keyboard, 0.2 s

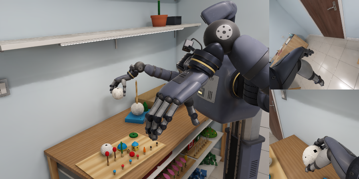R -136 451 1362, -28 89 -36, -93 -16 33, 72, tips 15 -4 125, 21 82 126, 4 83 125, -12 78 122, -27 80 109. L 79 241 463, 0 100 0, 95 0 32, 96, tips 15 12 123, 21 -106 124, 4 -106 125, -13 -107 122, -28 -104 102. Camera 1489, -1 30 95, 100 5 0

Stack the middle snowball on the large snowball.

R> d15 r20 w39 q8 x15
